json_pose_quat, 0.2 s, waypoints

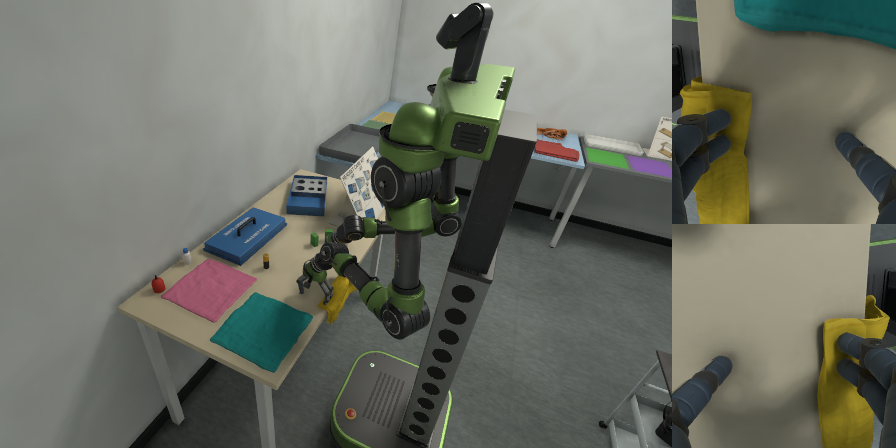R 368 -90 18, -1 0 -100, -100 4 1, 85, tips 0 -52 146, 12 50 147, -12 51 147. L 368 84 19, 0 0 -100, 100 1 0, 85, tips 0 51 146, 12 -51 147, -12 -51 146. Base. Camera -72 979 1014, 32 -77 -56, -91 -42 6
{"right": {"position": [0.368, -0.090, 0.018], "rotation": [0.004, 0.694, -0.720, -0.003], "gripper": 0.085, "thumb": [0.000, -0.052, 0.146], "index": [0.012, 0.050, 0.147], "middle": [-0.012, 0.051, 0.147]}, "left": {"position": [0.368, 0.084, 0.019], "rotation": [0.000, -0.703, -0.711, 0.001], "gripper": 0.085, "thumb": [0.000, 0.051, 0.146], "index": [0.012, -0.051, 0.147], "middle": [-0.012, -0.051, 0.146]}, "base": [0.000, 0.000, 0.000]}

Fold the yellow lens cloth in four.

{"right": {"position": [0.368, -0.091, 0.016], "rotation": [0.002, 0.695, -0.719, 0.000], "gripper": 0.086, "index": [0.012, 0.051, 0.147]}, "left": {"position": [0.369, 0.084, 0.017], "rotation": [-0.001, -0.703, -0.711, -0.001], "thumb": [0.000, 0.052, 0.146], "index": [0.012, -0.051, 0.146], "middle": [-0.012, -0.051, 0.147]}}
